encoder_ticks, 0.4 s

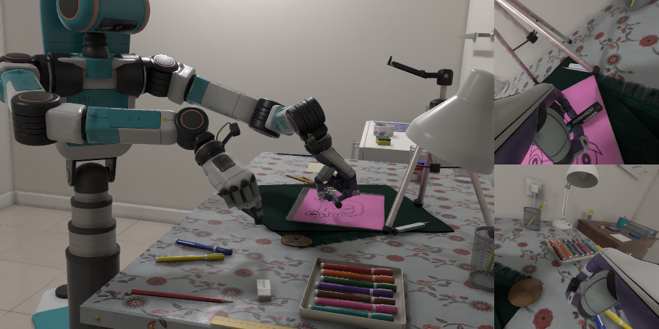R joints 88 8 -87 74 38 -57 91, 694 148 830, 15 40 -90, 99 -8 13, 0, tips 16 38 121, 15 64 122, 7 33 70, -8 28 64, -17 31 57. L joints 69 49 -51 81 38 -100 81, 630 410 798, -8 -11 -99, -43 -89 13, 0, tips 18 -35 105, 19 -59 104, 7 -32 70, -8 -28 65, -17 -31 57. Torso joints 263. Camera 1581 -414 1167, -83 51 -22, 51 86 4
3054,2136,1061,2894,2486,1403,3085,0,16,38,121,15,64,122,7,33,70,-8,28,64,-17,31,57,2833,2605,1466,2968,2483,915,2970,0,18,-35,105,19,-59,104,7,-32,70,-8,-28,65,-17,-31,57,263

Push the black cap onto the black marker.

3006,2222,1043,3197,2192,1230,3386,0,19,64,108,20,36,113,7,32,70,-8,28,63,-17,31,58,2917,2513,1425,2932,2627,749,3147,0,20,-50,95,22,-44,94,7,-32,70,-8,-28,64,-17,-31,57,263
